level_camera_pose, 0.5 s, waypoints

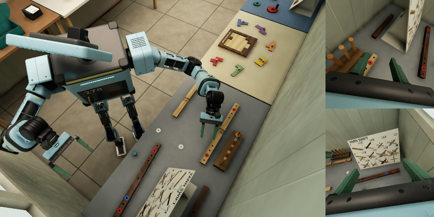R -356 807 236, 69 57 -45, -54 0 -84, 110. L 201 1045 436, -16 64 -76, -98 -1 20, 52. Base. Camera 1240, -3 86 50, 100 4 0
R411702309569557455446500416110 L550761359484564424402499520052 B500500500

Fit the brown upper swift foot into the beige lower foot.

B503507471
